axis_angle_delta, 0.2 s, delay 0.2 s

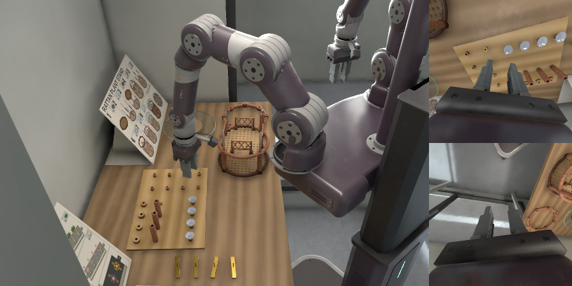R 292 -275 308, 1 0 -100, 34 94 0, 31. L 398 298 146, 0 -1 -100, -46 89 -1, 32. Base. Camera -406 760 1010, 63 -45 -63, -61 -79 -5

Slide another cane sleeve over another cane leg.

right position: 0.0 0.0 0.0; rotation: -0.85 0.52 0.00 0.1
left position: 0.8 11.4 -3.5; rotation: 0.06 -0.01 1.00 7.9
base: 0.0 0.0 0.0
